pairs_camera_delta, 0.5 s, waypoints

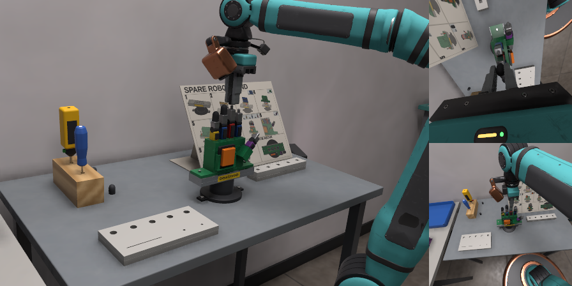R 47 -118 1104, -7 96 29, 64 27 -72, 17. Camera 474, 7 -96 -29

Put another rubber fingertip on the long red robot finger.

position x=-1 y=+16 z=+5 grip=-17
